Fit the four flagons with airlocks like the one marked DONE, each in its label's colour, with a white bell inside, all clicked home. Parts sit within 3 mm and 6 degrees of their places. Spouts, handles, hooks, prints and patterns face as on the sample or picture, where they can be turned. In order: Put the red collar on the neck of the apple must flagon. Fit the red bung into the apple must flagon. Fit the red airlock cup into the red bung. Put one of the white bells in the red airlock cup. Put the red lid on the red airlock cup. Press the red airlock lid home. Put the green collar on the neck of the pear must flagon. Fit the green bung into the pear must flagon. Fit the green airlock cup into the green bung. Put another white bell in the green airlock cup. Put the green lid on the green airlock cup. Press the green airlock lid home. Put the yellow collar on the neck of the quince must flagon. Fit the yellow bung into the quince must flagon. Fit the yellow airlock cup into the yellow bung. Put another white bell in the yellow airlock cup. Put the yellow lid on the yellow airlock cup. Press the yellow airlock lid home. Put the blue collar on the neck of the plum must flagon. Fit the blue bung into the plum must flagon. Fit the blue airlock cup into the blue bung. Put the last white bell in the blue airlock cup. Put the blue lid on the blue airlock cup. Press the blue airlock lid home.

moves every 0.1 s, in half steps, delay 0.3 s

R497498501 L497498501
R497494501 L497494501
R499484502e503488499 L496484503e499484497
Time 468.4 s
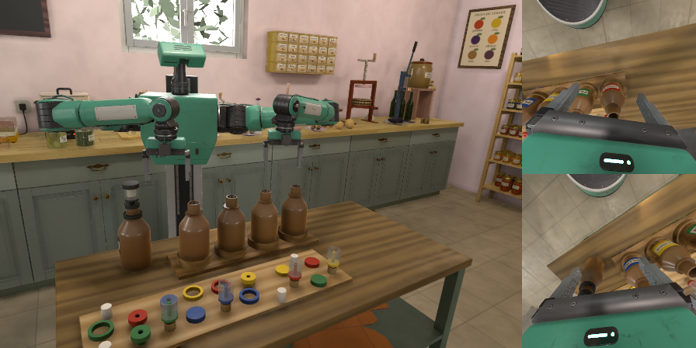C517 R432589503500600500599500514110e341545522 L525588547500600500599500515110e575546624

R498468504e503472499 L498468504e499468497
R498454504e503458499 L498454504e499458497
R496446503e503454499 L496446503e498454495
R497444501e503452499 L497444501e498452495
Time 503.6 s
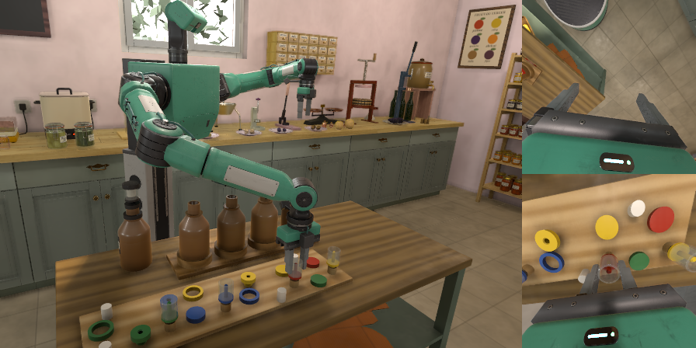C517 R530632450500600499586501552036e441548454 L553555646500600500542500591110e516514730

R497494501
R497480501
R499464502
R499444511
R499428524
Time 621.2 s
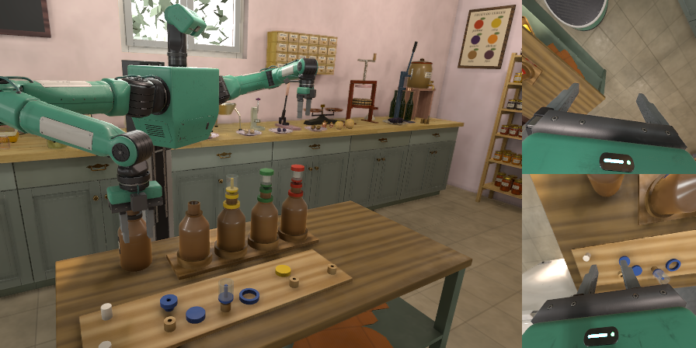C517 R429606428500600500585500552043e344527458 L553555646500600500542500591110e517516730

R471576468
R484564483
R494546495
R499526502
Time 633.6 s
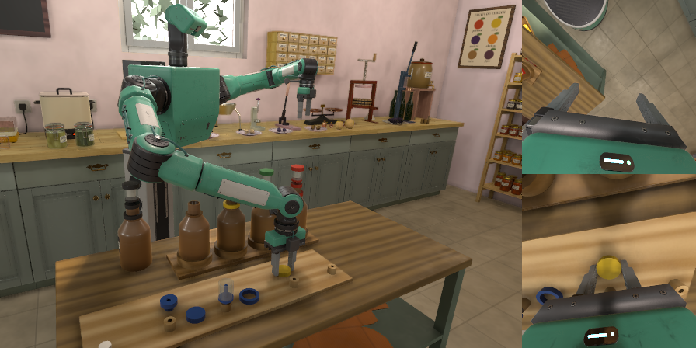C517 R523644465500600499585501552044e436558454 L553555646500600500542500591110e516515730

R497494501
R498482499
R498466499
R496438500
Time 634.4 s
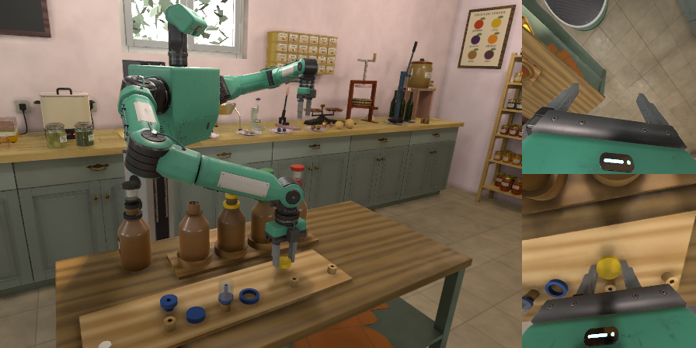C517 R523632465500600499585501552044e434553452 L553555646500600500542500591110e516515730

R467396522
R459400529
R451404532
R446410534e464462487
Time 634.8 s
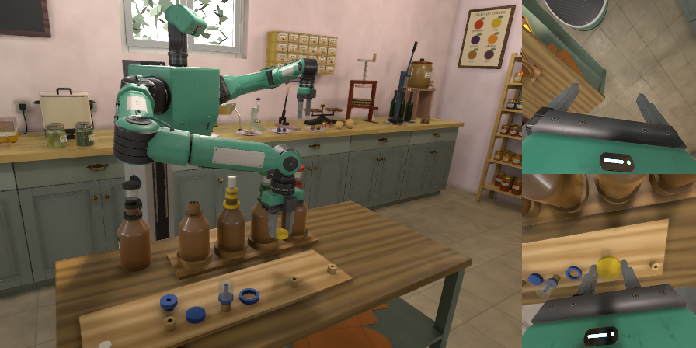C517 R518610469500600499585500552044e428544448 L553555646500600500542500591110e516515730

R442412538502500501500e466462488 Le504502497
R437418543
R434424546
R430426548
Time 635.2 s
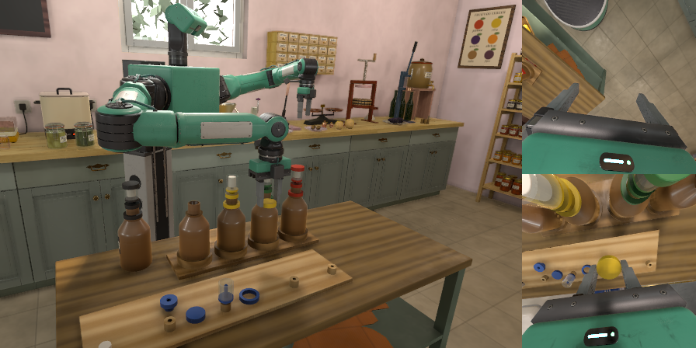C517 R508590476500600499585500552044e420535445 L553555646500600500542500591110e516515730

R427434549
R430450548
R437468543
R456494532
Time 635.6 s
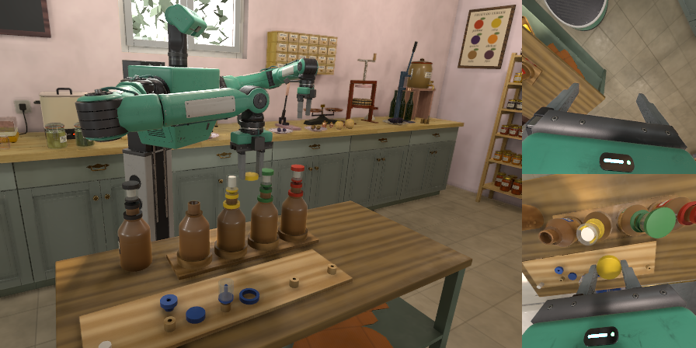C517 R494575486501600500585500552044e411531443 L553555646500600500542500591110e517516730

R473514518
R488518507
R496512503
hold
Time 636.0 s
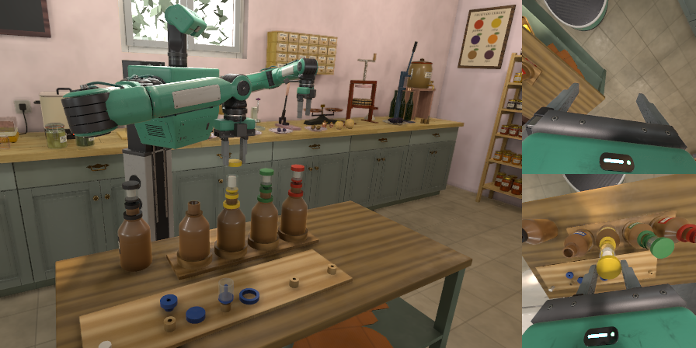C517 R484572493500600500585500552044e407530443 L553555646500600500542500591110e517516730

hold
hold
R497512501
R497526501e500502500
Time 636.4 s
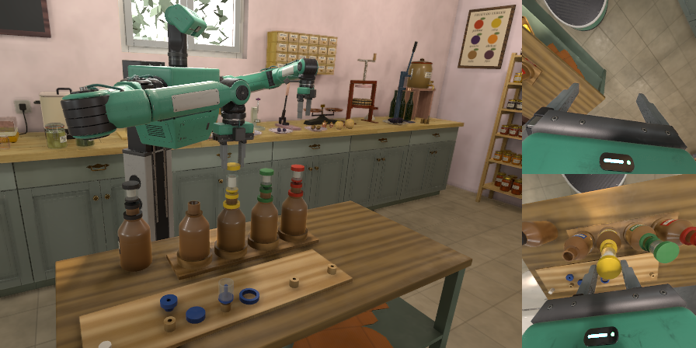C517 R484574493500600500585500552044e406531443 L553555646500600500542500591110e517516730

R497528501
R498520499
R498516499
R497514501
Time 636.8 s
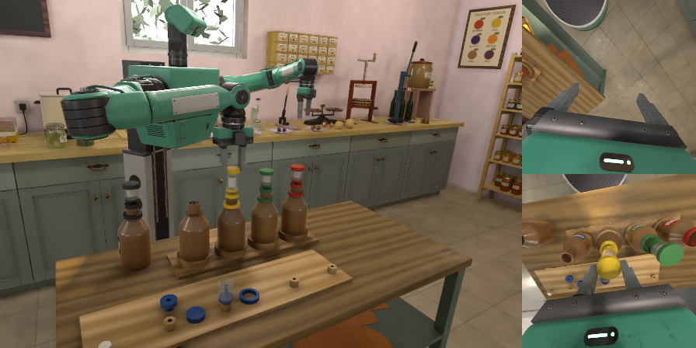C517 R484578493500600500585500552044e406531443 L553555646500600500542500591110e517516730

R497512501
R497510501
hold
hold
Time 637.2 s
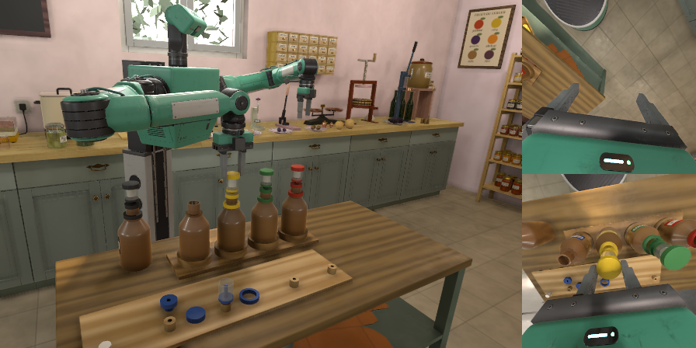C517 R484582493500600500585500552044e406532443 L553555646500600500542500591110e517516730

hold
R498504499500500500513
hold
hold
hold
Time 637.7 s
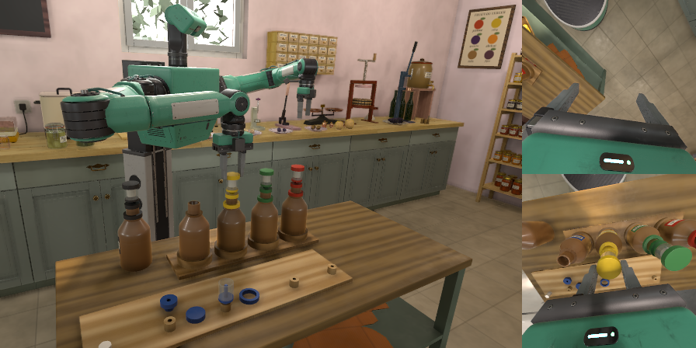C517 R484582493500600500585500552048e406532443 L553555647500600500542500591110e517516730

R497488501
R497470501
R497466501
R497478501
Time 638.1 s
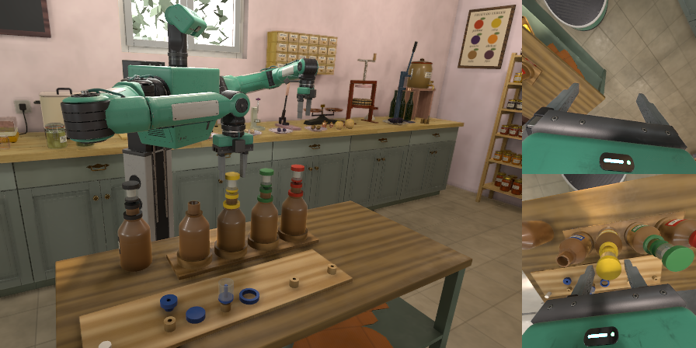C517 R484582493500600500585500552057e406533443 L553555646500600500542500591110e517516730

hold
hold
R497498501500500500461
hold
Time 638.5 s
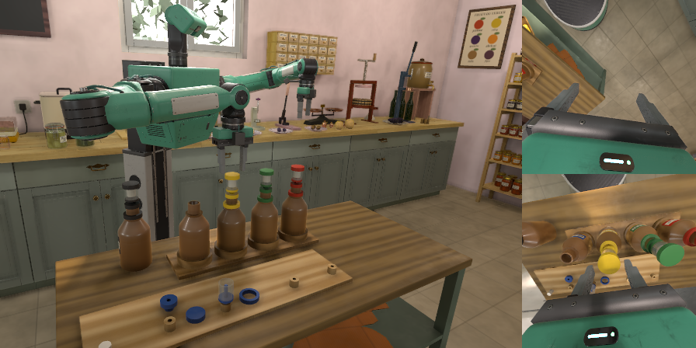C517 R484577493500600500585500552057e406531443 L553555646500600500542500591110e517516730

hold
hold
R498500499
R498506499
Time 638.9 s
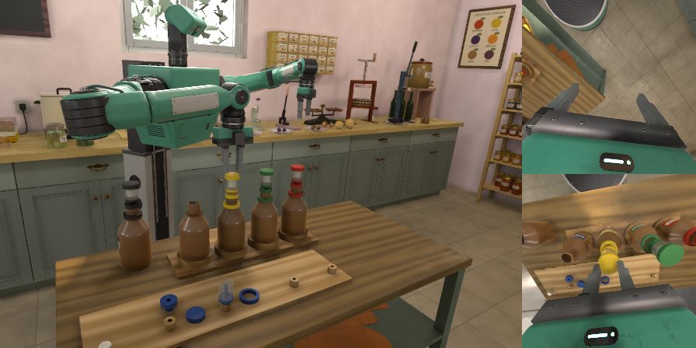C517 R484577493500600500585500552018e406531443 L553555646500600500542500591110e517516730

R498512499
R497512501
R497508501
R497508501
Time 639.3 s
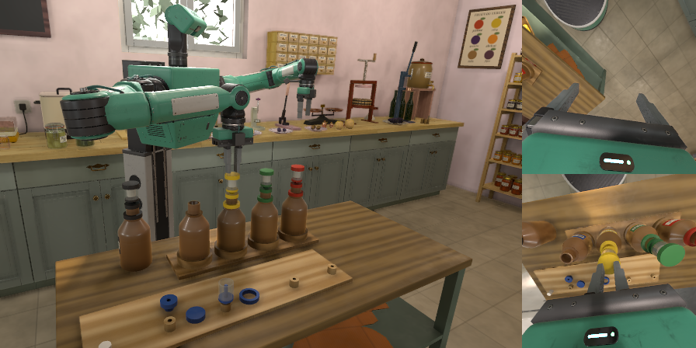C517 R484579493500600500585500552018e406532443 L553555646500600500542500591110e517516730

R497516501
R497522501
R497530501
R498536499
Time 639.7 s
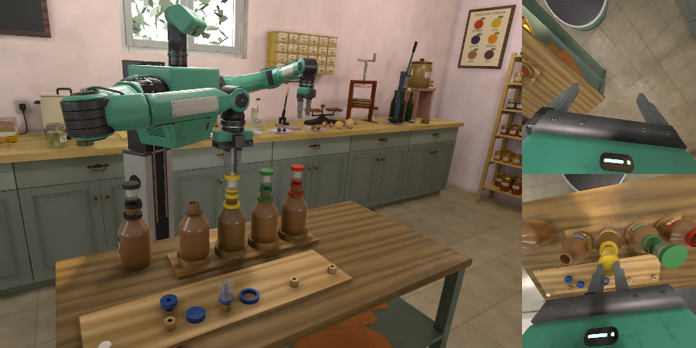C517 R484579493500600500585500552018e406532443 L553555647500600500542500591110e517515730

R498542499
R498544499
hold
hold
